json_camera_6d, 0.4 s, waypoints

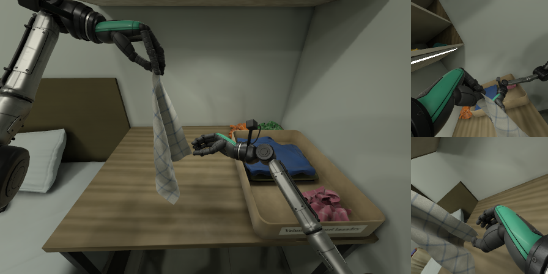R -31 38 543, -96 28 2, -13 -53 84, 33, tips 15 23 124, 21 71 125, 4 71 125, -13 72 122, -27 74 109. L -117 -157 375, 52 77 37, -85 51 12, 0, tips 11 -46 123, 21 -48 125, 4 -53 128, -13 -47 122, -28 -49 109. Base. Head 0 24. Camera 1295, 0 -84 -54
{"right": {"position": [-0.031, 0.038, 0.543], "rotation": [-0.243, -0.801, -0.547, -0.133, -0.531, 0.837], "gripper": 0.033, "thumb": [0.015, 0.023, 0.124], "index": [0.021, 0.071, 0.125], "middle": [0.004, 0.071, 0.125], "ring": [-0.013, 0.072, 0.122], "little": [-0.027, 0.074, 0.109]}, "left": {"position": [-0.117, -0.157, 0.375], "rotation": [0.099, 0.373, -0.923, -0.851, 0.512, 0.116], "gripper": 0.000, "thumb": [0.011, -0.046, 0.123], "index": [0.021, -0.048, 0.125], "middle": [0.004, -0.053, 0.128], "ring": [-0.013, -0.047, 0.122], "little": [-0.028, -0.049, 0.109]}, "base": [0.000, 0.000, 0.000], "head": [0.000, 0.422]}

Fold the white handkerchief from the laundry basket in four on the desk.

{"right": {"position": [-0.065, 0.048, 0.543], "rotation": [-0.244, -0.801, -0.547, -0.128, -0.532, 0.837], "gripper": 0.033, "thumb": [0.015, 0.023, 0.124], "index": [0.021, 0.070, 0.125], "middle": [0.004, 0.071, 0.125], "ring": [-0.013, 0.072, 0.122], "little": [-0.027, 0.074, 0.109]}, "left": {"position": [-0.116, -0.157, 0.374], "rotation": [0.097, 0.373, -0.923, -0.851, 0.511, 0.117], "gripper": 0.000, "thumb": [0.020, -0.079, 0.104], "index": [0.019, -0.027, 0.114], "middle": [0.005, -0.036, 0.119], "ring": [-0.012, -0.047, 0.122], "little": [-0.028, -0.050, 0.109]}, "base": [0.000, 0.000, 0.000], "head": [0.000, 0.423]}
